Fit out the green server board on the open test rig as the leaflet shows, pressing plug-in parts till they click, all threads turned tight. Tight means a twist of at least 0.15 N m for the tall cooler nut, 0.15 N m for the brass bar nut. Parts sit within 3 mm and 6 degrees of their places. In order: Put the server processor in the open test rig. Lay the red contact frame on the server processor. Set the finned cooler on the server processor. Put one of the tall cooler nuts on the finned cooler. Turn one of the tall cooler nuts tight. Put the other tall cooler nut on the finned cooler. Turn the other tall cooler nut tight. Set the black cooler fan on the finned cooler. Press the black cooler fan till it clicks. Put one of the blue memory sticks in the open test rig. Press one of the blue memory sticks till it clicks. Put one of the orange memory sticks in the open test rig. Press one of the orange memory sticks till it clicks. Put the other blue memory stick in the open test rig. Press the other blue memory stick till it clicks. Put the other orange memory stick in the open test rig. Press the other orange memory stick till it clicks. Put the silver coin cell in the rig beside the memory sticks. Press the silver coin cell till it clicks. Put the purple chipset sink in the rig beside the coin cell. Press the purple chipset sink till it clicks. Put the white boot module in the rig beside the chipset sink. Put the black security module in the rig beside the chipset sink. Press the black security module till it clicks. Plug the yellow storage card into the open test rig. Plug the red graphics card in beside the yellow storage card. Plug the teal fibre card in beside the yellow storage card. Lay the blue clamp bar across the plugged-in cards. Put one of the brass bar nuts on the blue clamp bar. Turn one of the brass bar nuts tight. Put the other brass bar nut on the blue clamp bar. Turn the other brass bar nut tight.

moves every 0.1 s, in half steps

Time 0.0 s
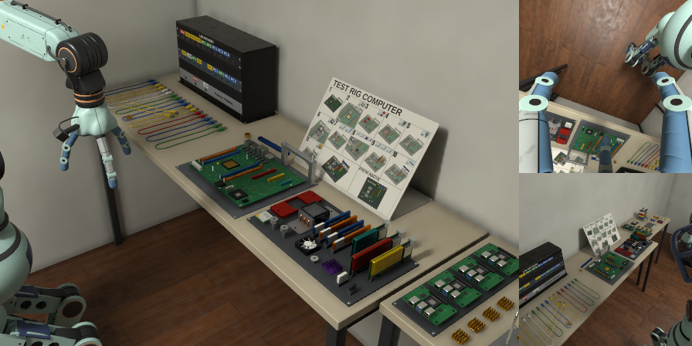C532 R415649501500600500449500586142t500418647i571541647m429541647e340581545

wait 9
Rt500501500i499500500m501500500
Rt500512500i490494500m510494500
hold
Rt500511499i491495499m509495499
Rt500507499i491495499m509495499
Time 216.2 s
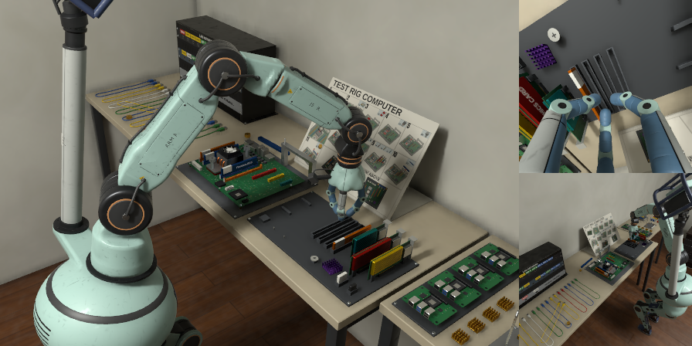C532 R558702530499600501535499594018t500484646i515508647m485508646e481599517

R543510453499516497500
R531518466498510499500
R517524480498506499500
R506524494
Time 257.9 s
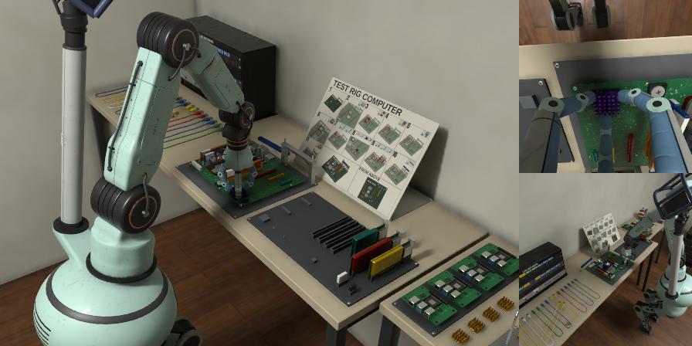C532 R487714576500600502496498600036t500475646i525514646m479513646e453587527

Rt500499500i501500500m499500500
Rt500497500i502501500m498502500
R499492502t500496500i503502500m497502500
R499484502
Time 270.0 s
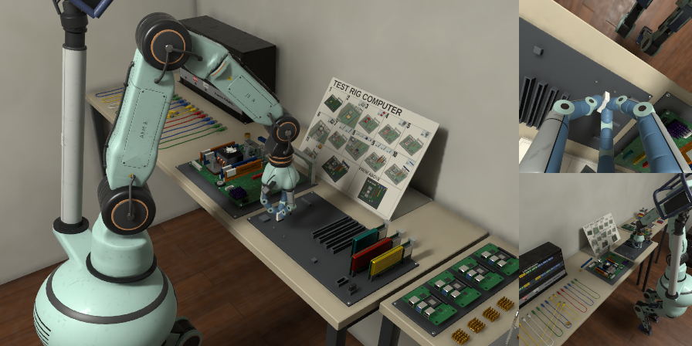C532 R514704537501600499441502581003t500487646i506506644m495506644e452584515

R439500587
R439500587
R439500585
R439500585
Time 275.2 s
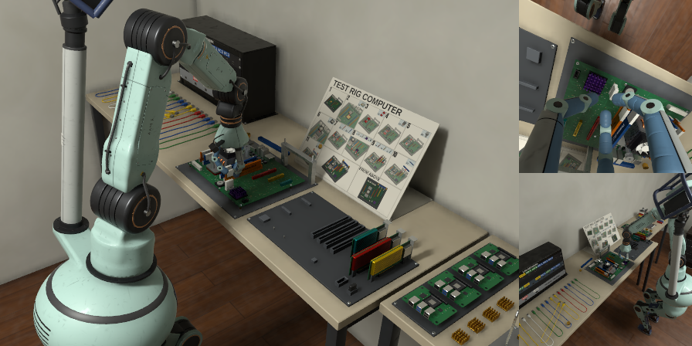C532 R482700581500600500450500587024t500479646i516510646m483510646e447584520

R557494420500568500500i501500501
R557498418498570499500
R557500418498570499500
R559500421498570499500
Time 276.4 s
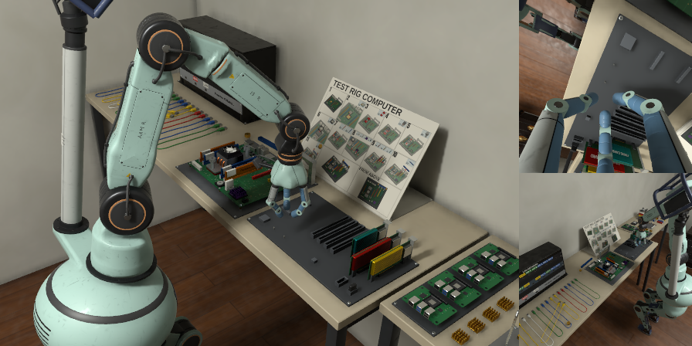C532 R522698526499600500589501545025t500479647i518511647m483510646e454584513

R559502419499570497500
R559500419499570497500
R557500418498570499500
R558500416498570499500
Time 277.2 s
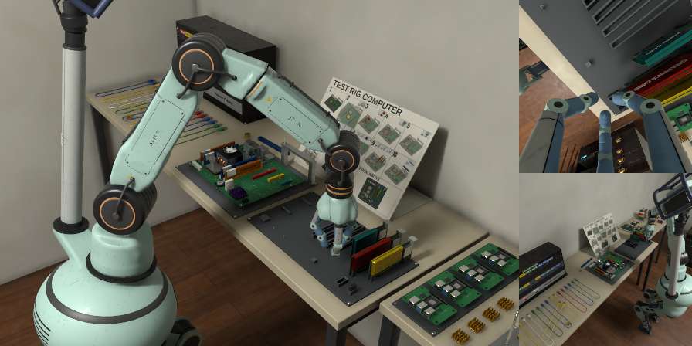C532 R548698491500600500583500444025t500479647i518511647m483510646e474592505

R549514430500558500500
R541526442498548499500
R527536463498528499500
R515542480
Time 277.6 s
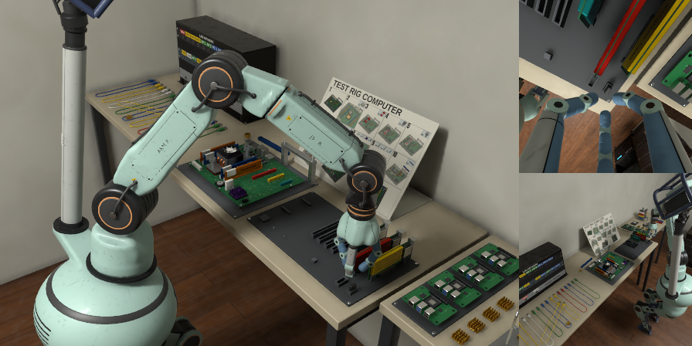C532 R556703479499600501559501419025t500479647i518511647m483510646e484599499

R505540491
R501528498
R500514500
hold
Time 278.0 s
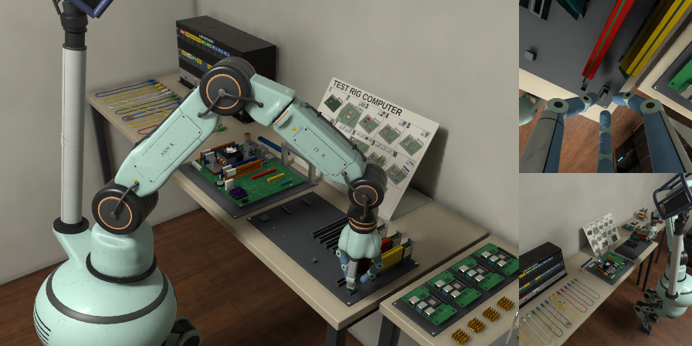C532 R557710477500600500558500419025t500479647i518511647m483510646e487601498

hold
hold
hold
R500514500501500498500
R500528500
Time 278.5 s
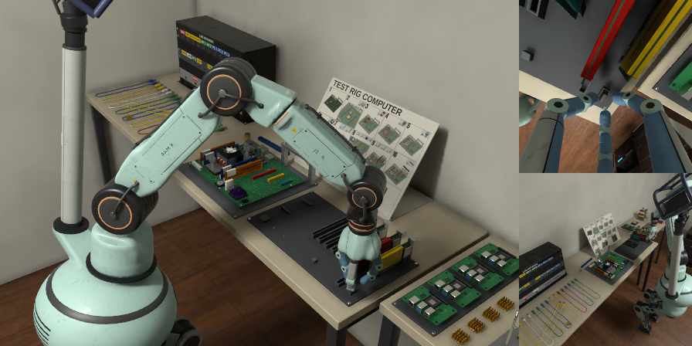C532 R557712477500600500558500419025t500479647i518511647m483510646e487602498

R500530500
R499524502
R499514502
hold
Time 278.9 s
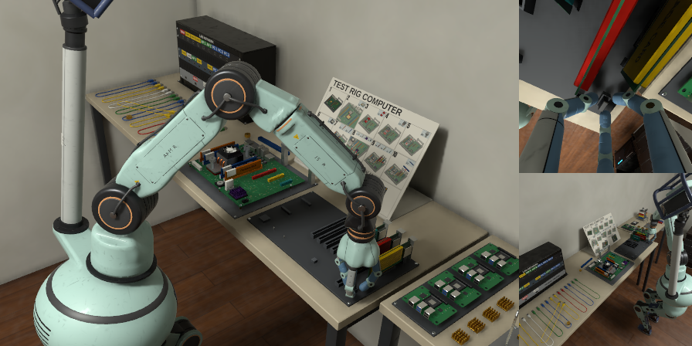C532 R557716478501600501558500419025t500479647i518511647m483510646e489603497

hold
R499500497t500505500i496497500m503498501
hold
Rt500505500i495497500m504498500
Rt500505500i495497500m505497500
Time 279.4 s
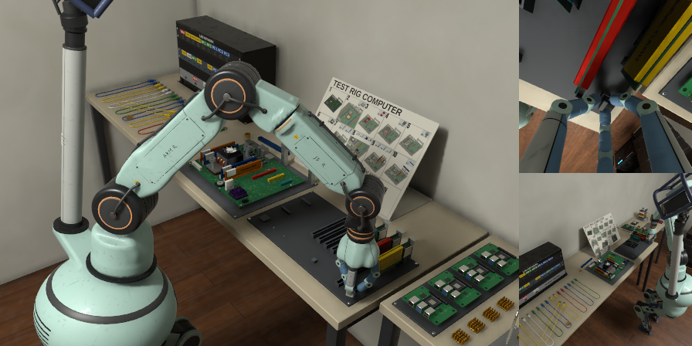C532 R557716477501600501558500419017t500484647i514508647m485508647e489603497

Rt500501500i495497500m505498500
Ri500500499m505498500
Rt500505498i495497497m505497497
Rt500508497i493495496m506496496
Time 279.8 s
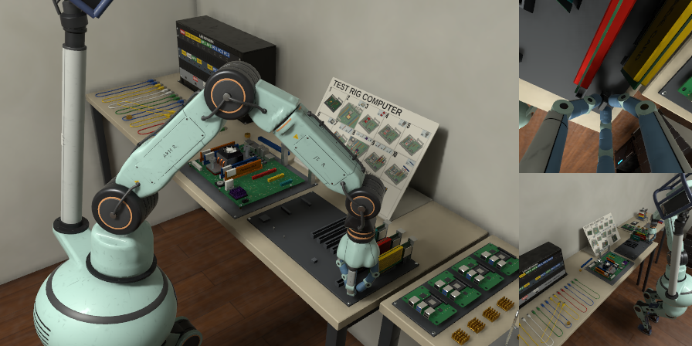C532 R557716477501600501558500419011t500485647i511507646m490507647e489603497

Ri492495496
R500498500m506495496
R502486501t500507496i495493496m507494495
R501472503t500508496i494493496m509494494
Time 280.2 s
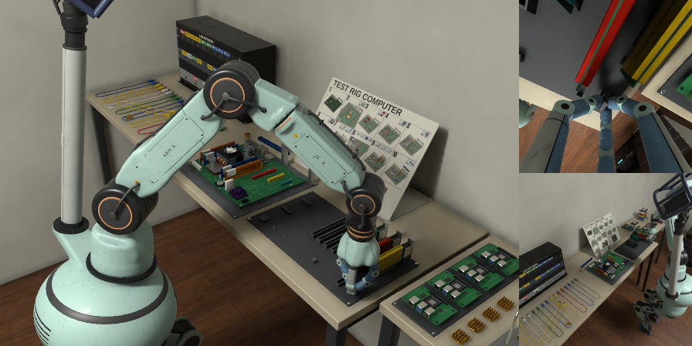C532 R557714477501600501558500419007t500486646i507506645m491506645e488603497

R498452506t500509496i494493496m509494495
R492440512t500510495m508494495
R476440534t500512495i493493495m507493496
R459448558t500512494i492492494m507492495
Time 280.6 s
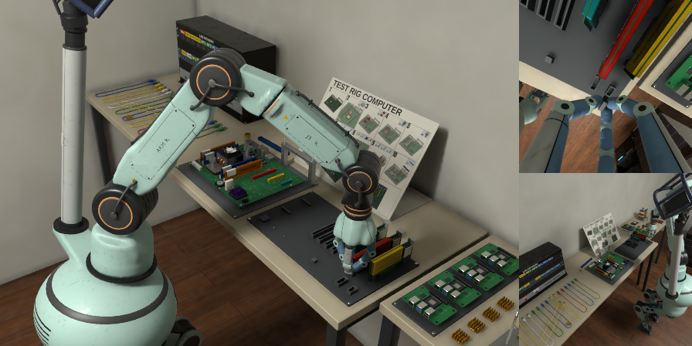C532 R555703481501600501558500419005t500487646i507506645m493506644e482597500

R448468573t500513493i491491493m508491494
R441488579t500514493i490490493m509491493
R440498583t500515492i489490492m510490492
R439500585i488489492
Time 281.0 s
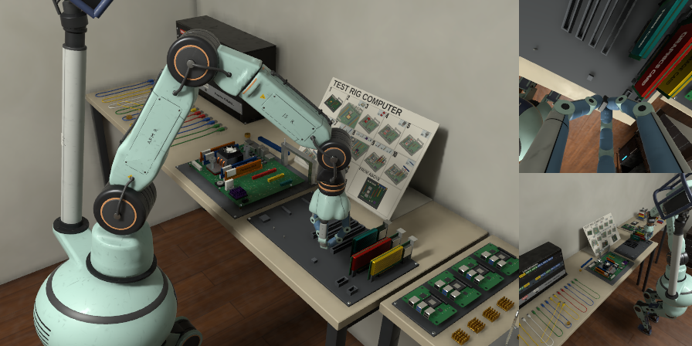C532 R541699500501600500558499419005t500487646i507506644m493506644e469590507

R439500587t500516491i488488491m511489492
R439500587t500517490i487488490m512488491
R440500583t500518490i486487489m513488490
R443500582
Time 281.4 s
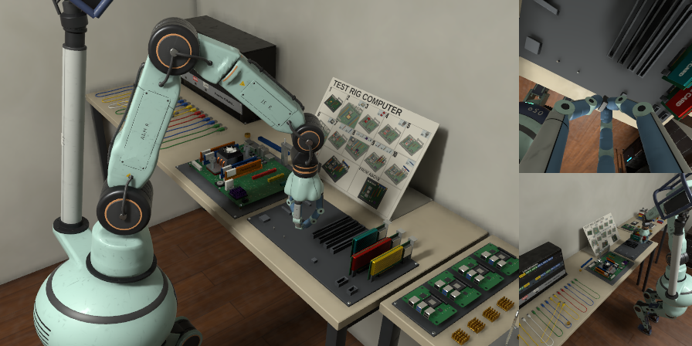C532 R528699518501600500558499419004t500487646i506505645m494506644e458586512

R442500584
R439500585i487487489m512487490
R439500585
R439500585
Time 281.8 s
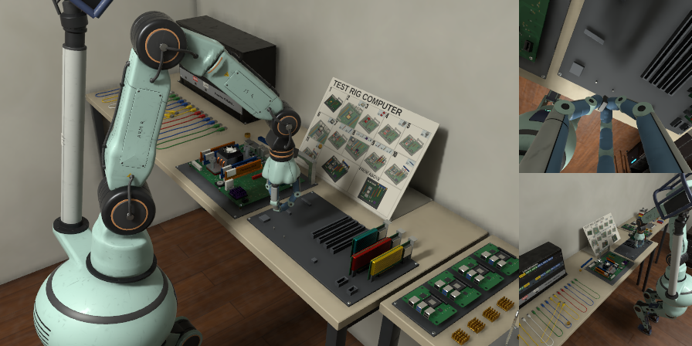C532 R514699537501600500558499419004t500487646i506505645m493505644e450583514

R440500583
R442500584
R440502583i487486490m511487491
R443502580
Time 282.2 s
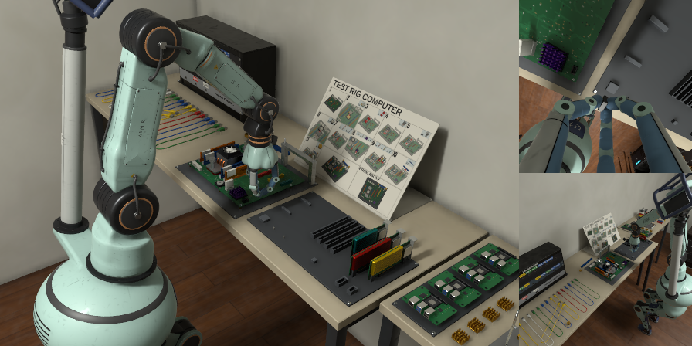C532 R503699552501600500558499419004t500487646i506505645m493505644e446582514

R450510572t500517491i484489488m516489489
R458520562
R473534544
R486540523501500503500
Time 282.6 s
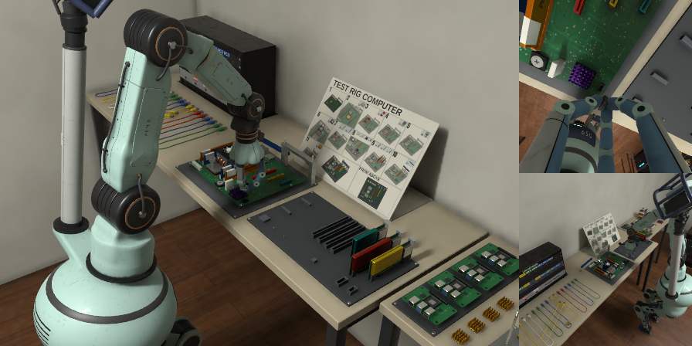C532 R494704565501600500558499419004t500487646i506505645m494506645e448583518

R495538509
R497528501
R500516500
hold
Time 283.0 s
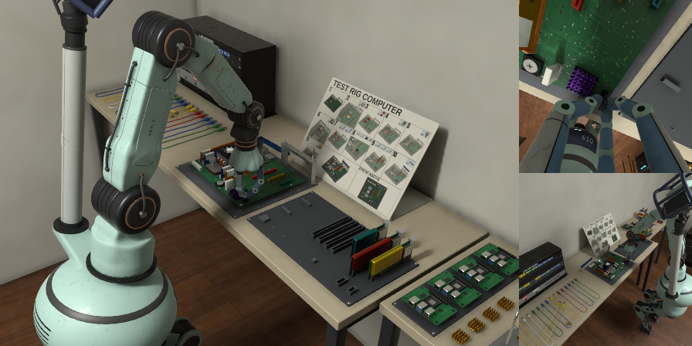C532 R493710567500600500558500419004t500487646i506505645m494506645e452585522

hold
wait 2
R499502497
R499506497501502498500
R498510499
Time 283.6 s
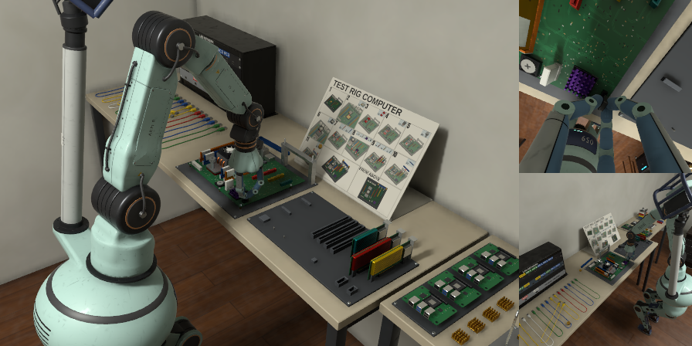C532 R493711566500600501558500418004t500487646i506505645m494506645e452585522

R500510500
R500508500
R500508500
R500508500
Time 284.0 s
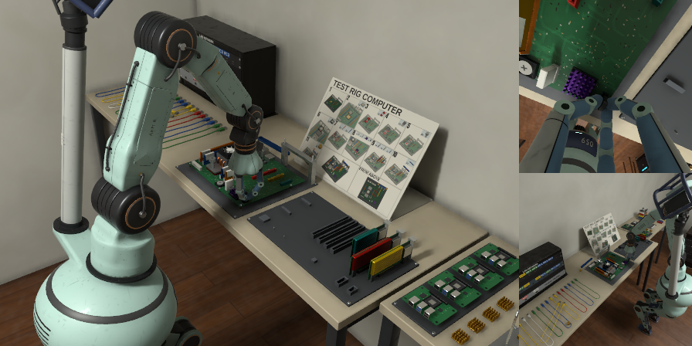C532 R492712566501600501558500418003t500487646i506505644m494505644e453586523

R500510500
R500510500
R500500500
hold
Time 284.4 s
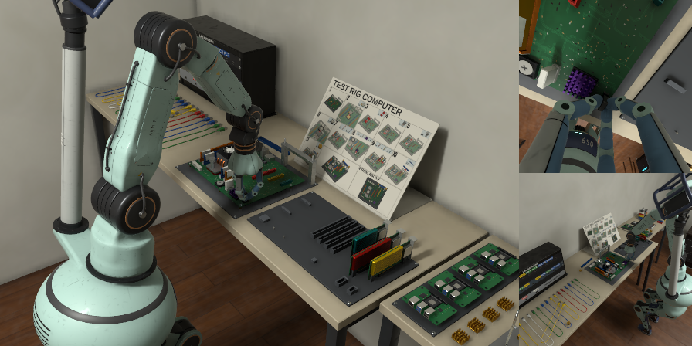C532 R492712566500600501558500418003t500487646i505505644m494505644e453586523

hold
hold
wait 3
R501500498
hold
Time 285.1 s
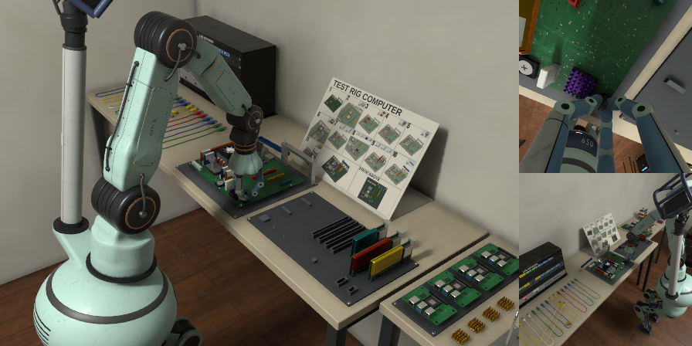C532 R492712566500600501558500418003t500487646i505505644m494505644e453586523

R502504501
R502506501
R500508500
R501506498
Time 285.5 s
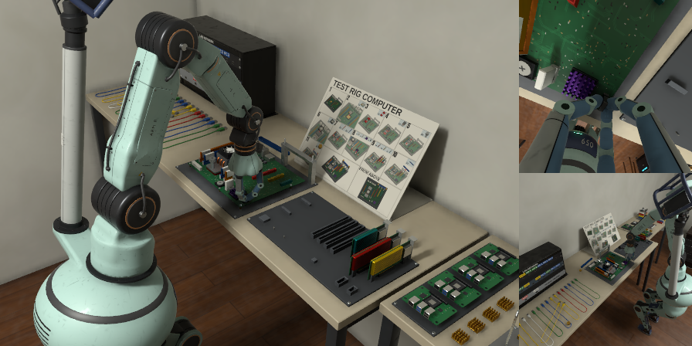C532 R492713566500600501558500418003t500487646i505505644m494505644e453586523

hold
hold
Rt500512494i490493493m510493493
R500502500t500503499i497498499m503498499
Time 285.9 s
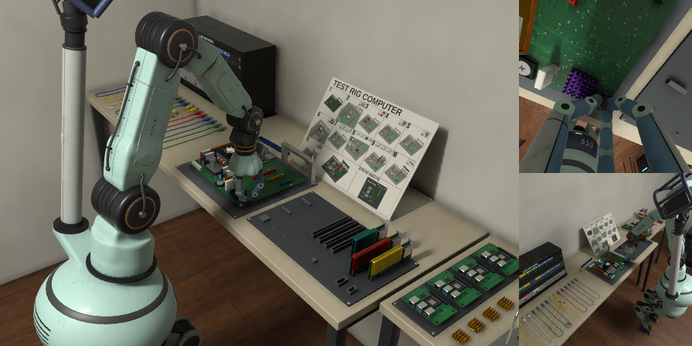C532 R492713566500600501558500418004t500487646i506505644m494506644e453586523

Rt500498500i501501500m499501500
Rt500496500i503501500m497501500
Rt500495500i505503500m494503500
Rt500495500i507503501m493503501
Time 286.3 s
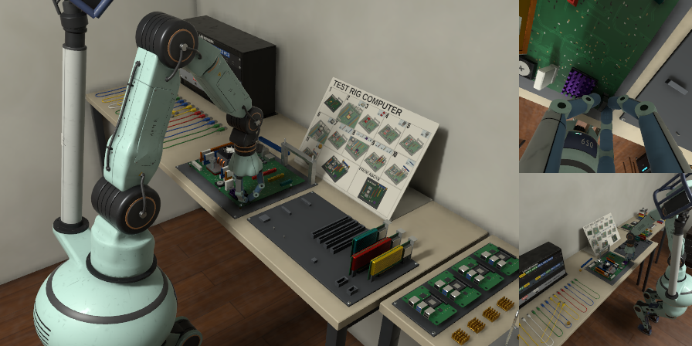C532 R492713566500600501558500418010t500483647i508507645m492507645e453586523

Rt500498500i507502502m493502502
R500498500
R500486500i503501501m497501501
R500476500
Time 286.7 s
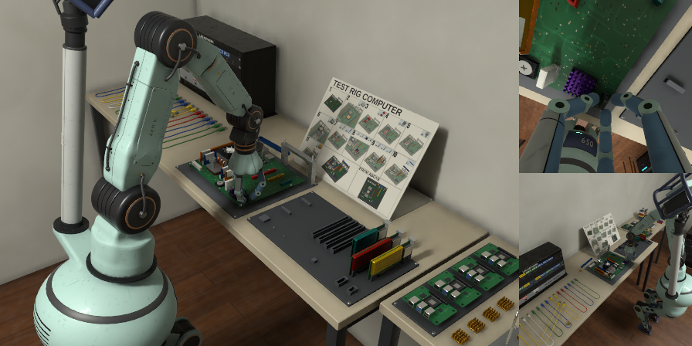C532 R492711566501600501558500418021t500481647i515509646m485509646e452586523

R500472500499498502500
R501476503i501500500m499500500
R501486503
R500496500
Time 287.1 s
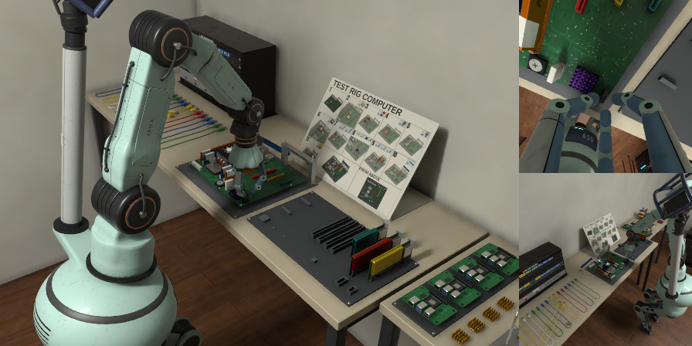C532 R493707567500600500558501419022t500481647i516509647m484509647e450585520

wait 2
R500502500t500505500i496497500m504498500
hold
R500502500t500505500i496497500m504497500
R500502500t500505500i495498500m504497500
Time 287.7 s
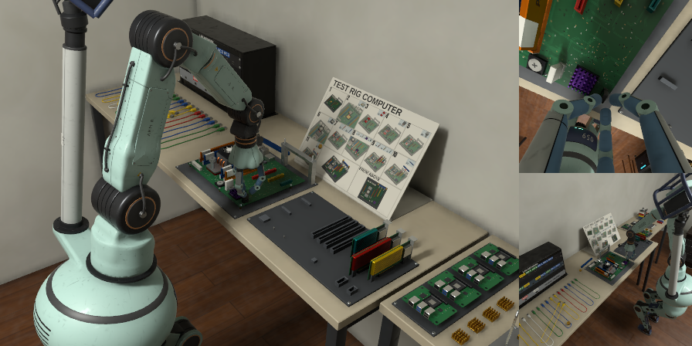C532 R493708567500600500558501419015t500485647i513507647m486508647e451585521

R498502499t500505500i495498500m504497500
R498502499t500505500i495498500m505498500
R500502500t500505500i495497500m505498500
R499504502t500505500i495497500m505497500
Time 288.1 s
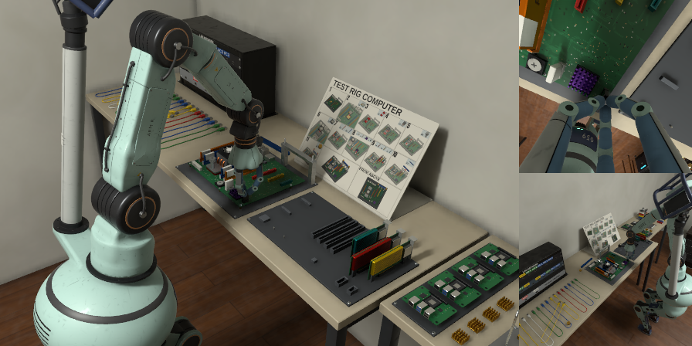C532 R492708566500600500558500419003t500491647i508505647m492505647e451585521

R499506502t500505500m505497500
R500508500t500506497i493496496m507496496
R500514500i494496496m507496496
R498516499500500500500t500505497m506496496
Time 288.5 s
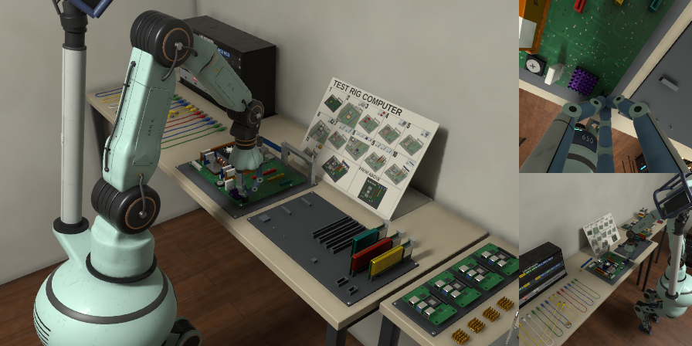C532 R493709567500600501558500419000t500493647i507504647m493504648e451585521

R498520499t500507496i490495495m510495494
R498522499t500513493i483490490m517490489
Rt500518489i477487484m523486483
hold
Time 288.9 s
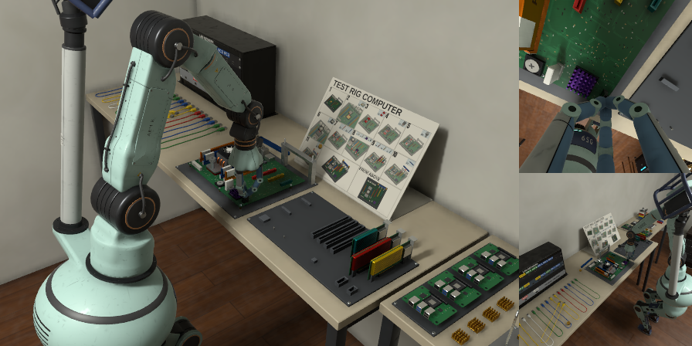C532 R493709567501600501558501419000t500494646i505503646m493505647e451585521

hold
R499526502
R502530501497500501500
hold
